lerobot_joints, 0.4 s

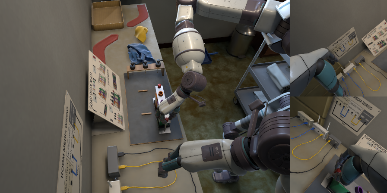R joints 111 30 -110 124 39 -69 90, 583 59 161, -1 0 -100, 95 31 0, 12, tips 22 39 153, 33 73 155, 9 72 155. L joints 71 74 -14 124 77 -98 37, 566 414 513, 0 0 -100, -100 0 0, 119, tips 21 13 152, 30 -130 154, 6 -130 154. Torso joints 489. Base. Camera 686 579 1054, 1 -59 -81, -100 -2 0
{"right_j1.pos": 110.9, "right_j2.pos": 29.9, "right_j3.pos": -110.1, "right_j4.pos": 123.5, "right_j5.pos": 39.0, "right_j6.pos": -69.0, "right_j7.pos": 90.3, "right_grip.pos": 10, "right_thumb_x.pos": 21.6, "right_thumb_y.pos": 39.4, "right_thumb_z.pos": 152.8, "right_index_x.pos": 32.8, "right_index_y.pos": 72.6, "right_index_z.pos": 154.7, "right_middle_x.pos": 8.7, "right_middle_y.pos": 71.7, "right_middle_z.pos": 155.0, "left_j1.pos": 70.7, "left_j2.pos": 74.2, "left_j3.pos": -13.6, "left_j4.pos": 124.2, "left_j5.pos": 76.5, "left_j6.pos": -97.6, "left_j7.pos": 36.8, "left_grip.pos": 100, "left_thumb_x.pos": 21.4, "left_thumb_y.pos": 13.5, "left_thumb_z.pos": 151.9, "left_index_x.pos": 29.9, "left_index_y.pos": -129.6, "left_index_z.pos": 153.6, "left_middle_x.pos": 5.8, "left_middle_y.pos": -130.1, "left_middle_z.pos": 154.5, "t1.pos": 489.1, "forward.pos": 0.0, "left.pos": 0.0, "turn_left.pos": 0.0}

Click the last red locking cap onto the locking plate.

{"right_j1.pos": 110.9, "right_j2.pos": 29.9, "right_j3.pos": -110.0, "right_j4.pos": 123.6, "right_j5.pos": 39.1, "right_j6.pos": -69.0, "right_j7.pos": 90.3, "right_grip.pos": 24, "right_thumb_x.pos": 21.5, "right_thumb_y.pos": 33.8, "right_thumb_z.pos": 152.9, "right_index_x.pos": 33.7, "right_index_y.pos": 81.9, "right_index_z.pos": 154.4, "right_middle_x.pos": 8.7, "right_middle_y.pos": 82.2, "right_middle_z.pos": 154.1, "left_j1.pos": 70.7, "left_j2.pos": 74.2, "left_j3.pos": -13.6, "left_j4.pos": 124.2, "left_j5.pos": 76.5, "left_j6.pos": -97.6, "left_j7.pos": 36.8, "left_grip.pos": 100, "left_thumb_x.pos": 21.4, "left_thumb_y.pos": 13.5, "left_thumb_z.pos": 151.9, "left_index_x.pos": 29.9, "left_index_y.pos": -129.6, "left_index_z.pos": 153.6, "left_middle_x.pos": 5.8, "left_middle_y.pos": -130.1, "left_middle_z.pos": 154.5, "t1.pos": 489.1, "forward.pos": 0.0, "left.pos": 0.0, "turn_left.pos": 0.0}
